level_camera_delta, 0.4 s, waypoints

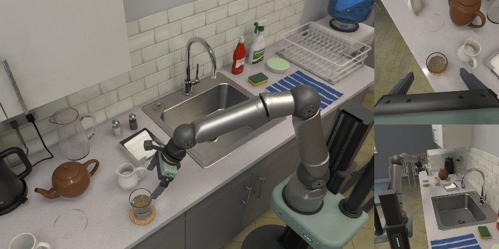R -111 890 674, -50 86 -9, -17 0 99, 110. Base. Camera 1983, 0 68 73, 100 -1 0

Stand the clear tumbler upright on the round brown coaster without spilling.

done
